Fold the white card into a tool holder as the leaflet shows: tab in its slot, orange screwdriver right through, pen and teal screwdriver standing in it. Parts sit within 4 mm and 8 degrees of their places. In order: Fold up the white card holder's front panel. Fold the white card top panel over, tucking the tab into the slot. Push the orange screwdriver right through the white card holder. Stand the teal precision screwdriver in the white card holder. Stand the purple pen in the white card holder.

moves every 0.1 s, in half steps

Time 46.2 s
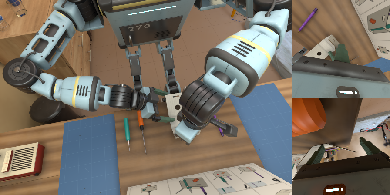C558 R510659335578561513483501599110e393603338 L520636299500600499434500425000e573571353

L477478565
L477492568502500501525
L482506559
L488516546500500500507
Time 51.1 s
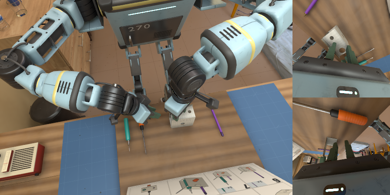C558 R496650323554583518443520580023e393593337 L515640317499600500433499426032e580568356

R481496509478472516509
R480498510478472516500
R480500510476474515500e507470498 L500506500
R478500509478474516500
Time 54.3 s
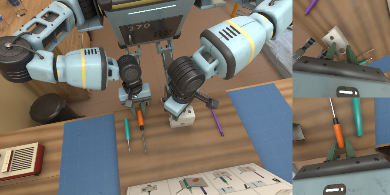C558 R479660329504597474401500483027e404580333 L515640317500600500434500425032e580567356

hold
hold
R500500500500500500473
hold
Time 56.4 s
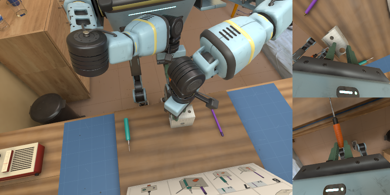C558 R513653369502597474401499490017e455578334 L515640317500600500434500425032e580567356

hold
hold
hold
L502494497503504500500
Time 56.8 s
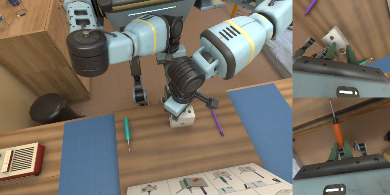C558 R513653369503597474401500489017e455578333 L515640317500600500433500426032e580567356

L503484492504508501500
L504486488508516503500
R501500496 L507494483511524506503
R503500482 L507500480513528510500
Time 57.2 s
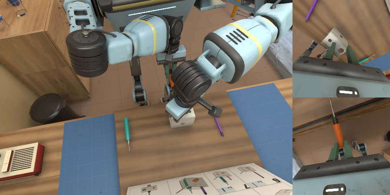C558 R513653368503597474401500489017e455578333 L516638315498600506425502434035e579569356

R507500468 L508504479514530508500
R506500455 L509504477512532507500
R506500448 L508504479512532507504
R506500445 L507504480512532507500
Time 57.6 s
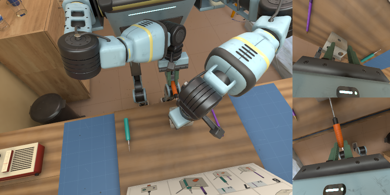C558 R514653359503597474401500489017e450578332 L518638310495598517412503453039e577575353

R507500443 L507508483512530507500
R507500443 L506520492514530508500
R508500446 L503530502514530508500
R506500448 L501540508512530507500
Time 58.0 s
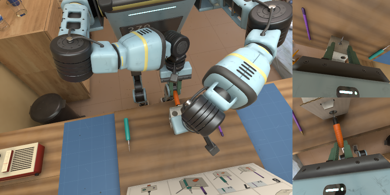C558 R516653345503597474401500489017e445579331 L519643309495595530402501478039e572582351

R507500450 L500542510509526504500
R507500458 L500542510505516504500
R504500468 L500536507503506502500e497512500
R503500482 L499522504e497502500
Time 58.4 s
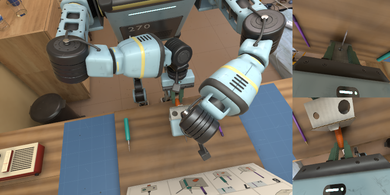C558 R517653337503597474401500489017e443580330 L519652310496594534401500488039e570587350

L499506502e500504500
R500500500 Le502500501
hold
hold
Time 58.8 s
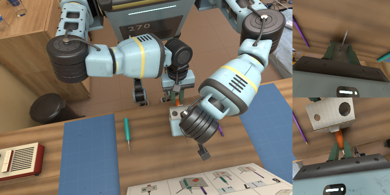C558 R517653337503597474401500489017e443579330 L519652310496594534401500488039e570587350

hold
hold
R503498482
R503496465
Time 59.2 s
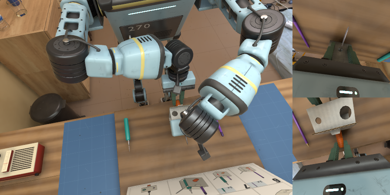C558 R517653334503597474401500489017e443579330 L519652311496594534401500488039e570587350

R503498462
R504500471
R503500475
R503502480
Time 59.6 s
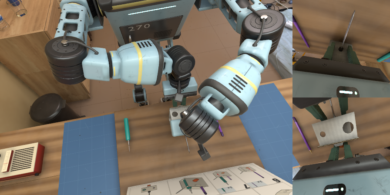C558 R518653328503597474401500489017e442580330 L519652310496594534401500488039e570587350

R502502487
R501500496500500500513
hold
R500500497
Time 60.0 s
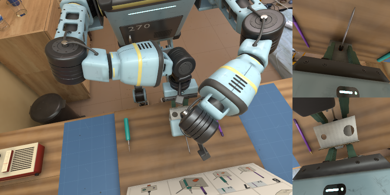C558 R518653327503597475401500489030e442580330 L519652310496594534401500488039e570587350

hold
R499498502 L501496498
R494486515 L502478494
R484472528 L507460490
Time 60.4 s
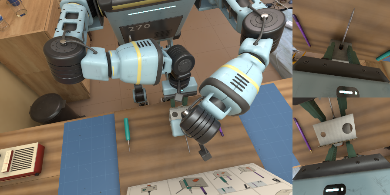C558 R517651329503597475401500489030e441580330 L519649309496594534401500488039e569586350

R457466521509498502500 L526452495498500499500
R429470505518498503500 L550456500496500499500
R412476487523498502500 L570466502496498499500
R409482475526498505503e404498501 L582478503494498498493
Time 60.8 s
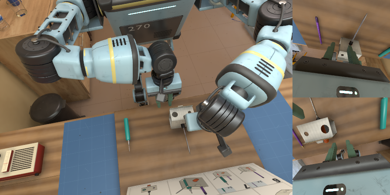C558 R504645330502599485401500487030e426577330 L529641309496595532401500487039e578581353

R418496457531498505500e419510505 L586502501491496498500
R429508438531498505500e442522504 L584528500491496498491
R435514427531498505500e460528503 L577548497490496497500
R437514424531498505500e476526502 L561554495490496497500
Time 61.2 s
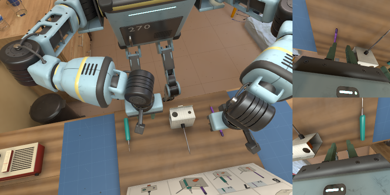C558 R487646318499600508401500486033e412581331 L547645309496597524401500485030e592581359

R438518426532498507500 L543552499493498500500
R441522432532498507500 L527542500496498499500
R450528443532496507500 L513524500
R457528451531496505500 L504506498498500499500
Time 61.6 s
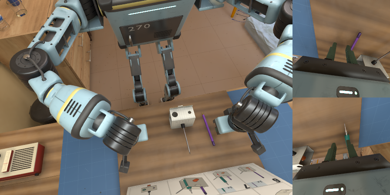C558 R473651302494593536401500484033e414588330 L554654308497598521401500483030e597585361

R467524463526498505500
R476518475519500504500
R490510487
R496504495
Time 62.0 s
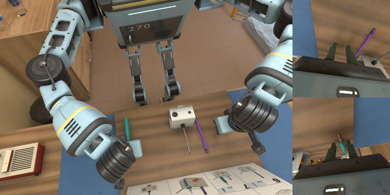C558 R469654297493588547401500484033e422593329 L554654308497598520401500483030e597585361

hold
R500500500
hold
hold
L480492483
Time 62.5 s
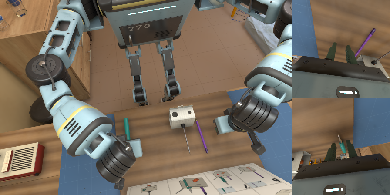C558 R469654297492588546401500483033e422593329 L553654308497598520401500483030e597585361

L459484462
L442488444500502500500
L435498440502502501500
L444510448
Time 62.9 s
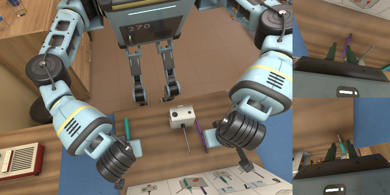C558 R469654297492588546401500483033e422593329 L540652296496598521401500484030e581587353

L462518464
L483514480
hold
hold
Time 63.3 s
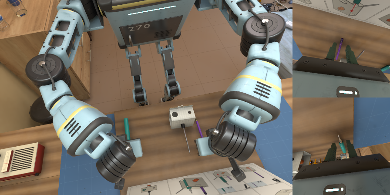C558 R469654297492588546401500483033e422593329 L537654293496598521401500484030e571590351

hold
L500500500
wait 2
R502512501500498500492 L502514501500500500492
R502524504502496501488 L502526501498502499489
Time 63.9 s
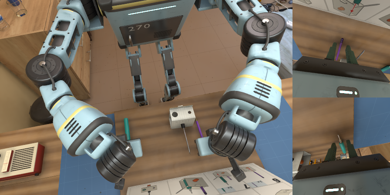C558 R469654297492588546401500483033e422593329 L537654293496598521401500484030e572590351

R502528504 L502528501
R502522501 L500522500
R500512500 L499512502
hold
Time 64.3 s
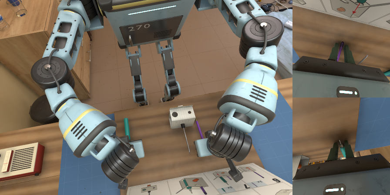C558 R469659298491588546402500482021e423596329 L537659293497598520401500485019e572592351

hold
R500502500501500498479 L500506500502500501481
hold
hold
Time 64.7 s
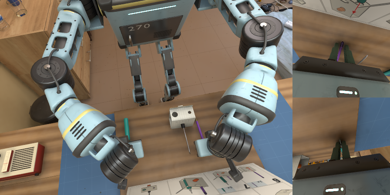C558 R469659298492588547402500482007e423596329 L537659293497598520401500485019e571592351

hold
hold
hold
R500498500 L497502500
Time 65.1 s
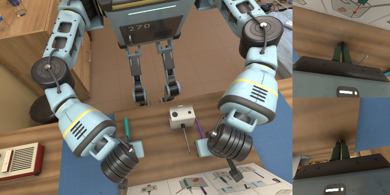C558 R469659298492588547402500482006e423596329 L537659293497598520401500485007e571592351

R502482501498498499500 L498484503497502500500
R503460502495496496500 L500462507494504501500
R508448506487490490500 L503442512488512503500e551452518
R514446511479484485500 L505438521480520507500e569448524
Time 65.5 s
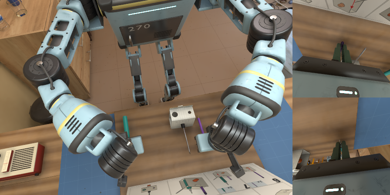C558 R470653299493590542403503478006e419592329 L537652295497599515401498489007e578587352

R516444515477480481500e450456508 L506436529476522509500e579448534
R518444516477480481500 L505436534474522508500
R521448518477480481500 L505442536474524508500
R523452519475478479500 L507452535474526508500
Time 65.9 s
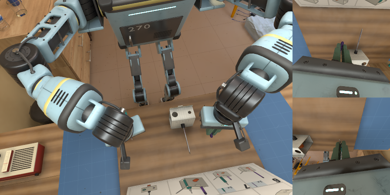C558 R474641302501597524408511462006e409583332 L539639302492600497401492508007e595577361

R520462517475478479500 L505462531474524508500
R518472513477480481500 L503468530474524508500
R518478513477480481500 L505474531475524507500
R519478511475480479500 L506474532472524507500
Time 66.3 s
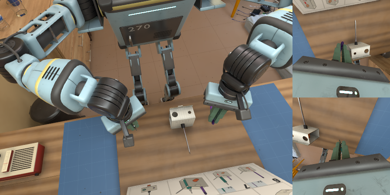C558 R479634305513599507418515445006e401581334 L540632308484596479405490528007e608574370

R519478514475478479500 L505474536472524507500
R521478515477478481500 L505474536474524508500
R521478515477480481500 L505474536474524508500
R523478517475480479500e472494514 L505474536474524508500
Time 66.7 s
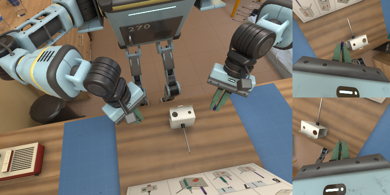C558 R483629308528596492430514430006e394581337 L541626316473589464412492547007e619575382

R521478518475478479500e474498515 L502474534475524507500
R521478518474478481500 L499474529474524508500e534506552
R521478518477480481500 L493474522473522510500
R523476519477480481500 L488470516472518511500
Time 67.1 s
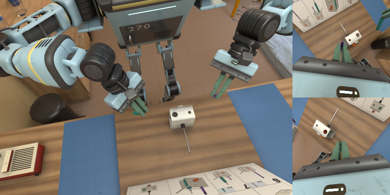C558 R488624312544588480444509418006e388581340 L541620323460578453422498563007e627577393

R521480518477480481500 L483470510474510515500
R518480516480482483500 L476468502472504521500
R513486512486486489500 L469468495472500524500
R508490509490492493500 L466468489472500524500
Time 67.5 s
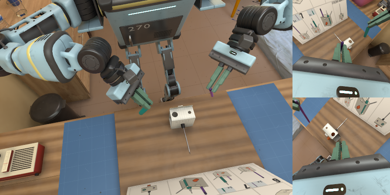C558 R492620316556578474456502410006e384583342 L536613324447560440425501566007e630581399

R505496504495496496500 L466472485472500524500
L466478485472500524500
R500500500 L465488487472500524500
L466496489473500523500
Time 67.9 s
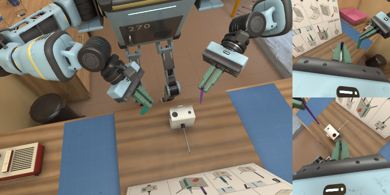C558 R493619316558577473458500409006e384583343 L529608321438536430425500566007e630589397

L473500490479500519500
L482504491484500515500
L491504496490500507500
hold
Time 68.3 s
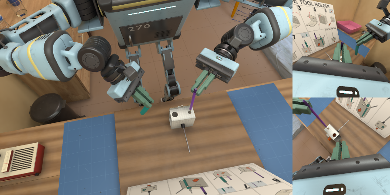C558 R493619316558577473458501409006e384583343 L524609319435521427425500567007e628600396

hold
hold
hold
L501508498
L502518497e499524504
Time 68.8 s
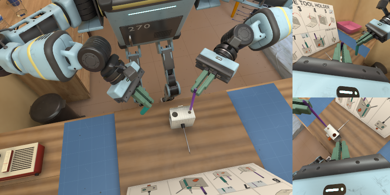C558 R493619316558577473458501409006e384583343 L524609319435521427425500566007e628601396

L501526498e498536506
R500500500498500499500 L500534500e497540508
L500546500e493552512
L500556500e490564517
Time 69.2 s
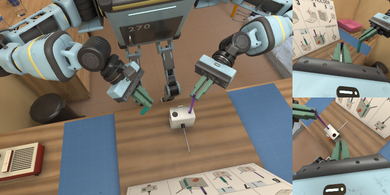C558 R493619316558577473458500409006e384583343 L524617319435521427425500567007e627610397

L500560500e487568520
L500556500e486562522
L502540501e489544519
L500524500e492526511
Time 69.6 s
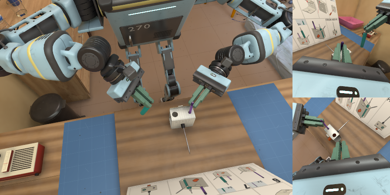C558 R493619316558577473458500409006e383583343 L524628319435521427425500567007e625623402

L500512500
L500504500500500500517
hold
hold
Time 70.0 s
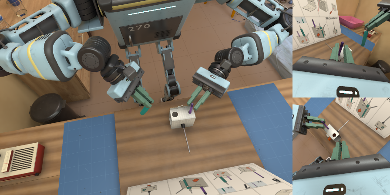C558 R493619316558577473458500409006e384583343 L524630319435520427425500566023e624624403

hold
L502498504500500500506
L517494520e513498527
L531490538501500498514e522490548
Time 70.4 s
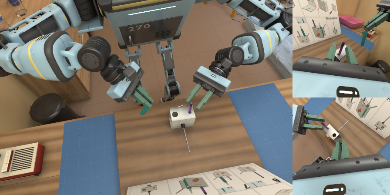C558 R493619316558577473458500409006e384583343 L526629320435521427425500566030e625624405

L530490537510502490500e527458530
R503496500 L520490527519506481514e526430499
R516490499498500493500 L514490518525506476500
R533478499493500482500 L513488517528506476515
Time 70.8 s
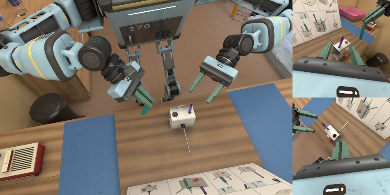C558 R494618316560575472458500409006e384583342 L531627327437537432427501569057e631612407

R546468502488500476500 L513486520528508476500
R556466502486502472500 L512486521526508475513
R560474502487502470500 L510486520525508476500
R557486500487500470500 L510486517524508478506
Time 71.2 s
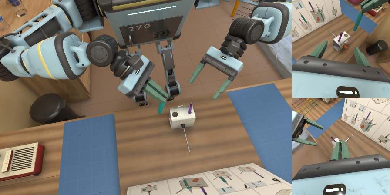C558 R504612316571562466457500410006e388587340 L534624331441558443431501572084e631601402

R546498502489500474500 L508490513517506483500
R533506502491500481500 L504492511513504490500
R518506503e508516496
L502498501501500498500
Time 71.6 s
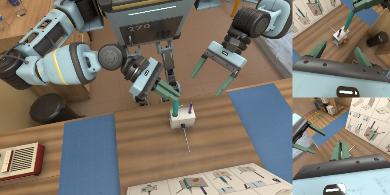C558 R513612317580546462457500410006e392594338 L535622334447570453434500575090e630597399

R500500500
hold
hold
hold
R500506500
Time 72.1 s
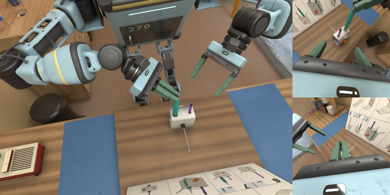C558 R513613317580547462457500410006e392594338 L535622334447570453434500575090e630597399

R500512503
R500518503
R499520502
R500526500
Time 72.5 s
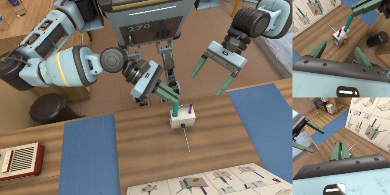C558 R513617317580547462457500410006e391596338 L535622334447570453434500575090e630597399

R500536500
R500552500
R500562500
R500558500
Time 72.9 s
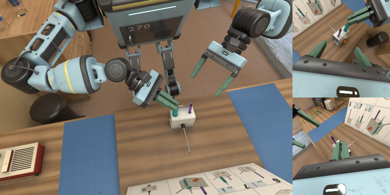C558 R513628317580547462457500410006e391604339 L535622334447570453434500575090e630597399

R500546500
R500530500
R500518500
R500510500
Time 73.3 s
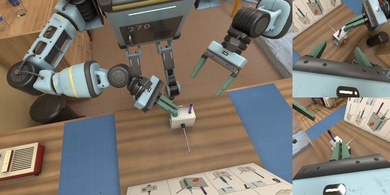C558 R513634317580547462457500410006e391609340 L535622334447570453434500575090e630597399

R500504500500500500518
hold
hold
hold
R497498500
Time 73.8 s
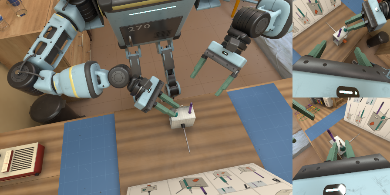C558 R513634317580547462457500410024e391609340 L535622334447570453434500575090e630597399

R482490507
R465482514500500500513
R443480510
R429482502500500500525e433464537
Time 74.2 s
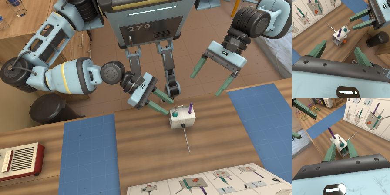C558 R506631319580547462457500410037e384606344 L535622334447570453434500575090e630597399

R426488492
R431494489500500500509
R446496490
R460496493
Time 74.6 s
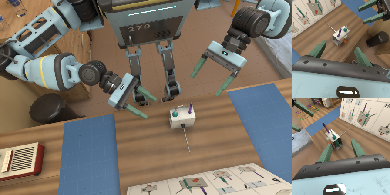C558 R491629317580546462457500410060e371600353 L535622334447570453434500575090e630598399

R481498496
R494500498
hold
hold
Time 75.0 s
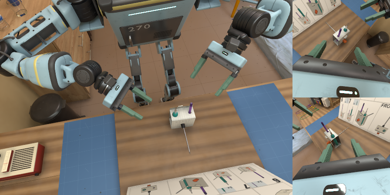C558 R488629317580547462457500410060e369598356 L535622334447570453434500575090e630598399

hold
hold
hold
hold
